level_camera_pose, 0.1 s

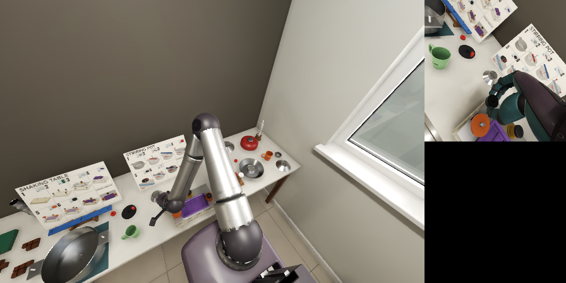R -255 808 295, -1 100 -1, -77 -1 63, 21, tips 14 29 124, 24 65 126, 6 64 125, -10 43 56, -22 42 51. Base. Camera 990, 0 71 71, 100 0 0
R436702324499600499423499563021t500500500i500500500m500500500r500500500l500500500 B500500500

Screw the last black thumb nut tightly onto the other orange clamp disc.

R449707325500600500440500580006t502514496i498491497m500495498r500499500
